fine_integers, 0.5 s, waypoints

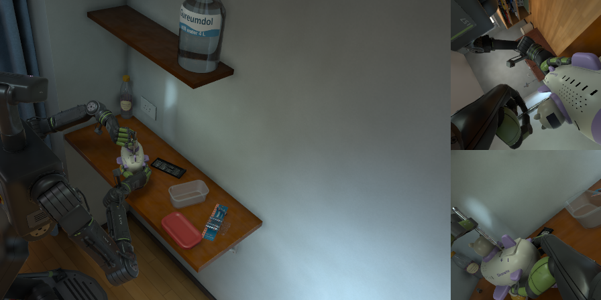R 463 20 80, 44 88 -20, 89 -45 -1, 73, tips 16 3 125, 21 92 126, 5 90 125, -12 85 121, -28 104 102. L 478 22 216, 68 -71 -18, 73 69 4, 0, tips 17 -37 106, 19 -54 107, 7 -45 62, -10 -44 55, -22 -42 50. Base. Camera -292 -1062 1271, 61 49 -62, 71 -70 14
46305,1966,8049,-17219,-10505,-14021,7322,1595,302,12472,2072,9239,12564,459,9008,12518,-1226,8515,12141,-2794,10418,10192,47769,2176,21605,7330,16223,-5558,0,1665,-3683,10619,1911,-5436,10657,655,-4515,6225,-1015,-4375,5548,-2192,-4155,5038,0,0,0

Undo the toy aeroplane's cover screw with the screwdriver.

46304,2030,8103,-17202,-10528,-14033,5844,2014,5695,11167,2008,5525,12159,587,7007,12136,-1230,8496,12140,-2808,10479,10131,47933,2692,21191,3064,17229,-2074,47,2298,-6484,8725,2693,-2845,7875,653,-4517,6171,-1024,-4385,5532,-2144,-4152,5055,0,8,0
